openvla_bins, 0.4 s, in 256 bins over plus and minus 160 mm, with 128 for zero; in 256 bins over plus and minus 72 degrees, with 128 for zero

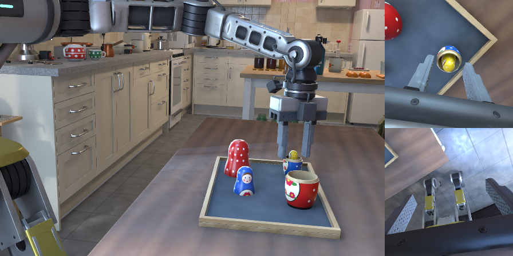R -133 -145 405, -3 97 23, -49 19 -85, 110. L 221 51 870, -3 97 22, 96 -3 27, 46. Base. Camera 1104, 3 -97 -23

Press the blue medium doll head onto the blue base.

128 128 128 128 128 128 255 128 119 126 128 128 128 125 128 128 128
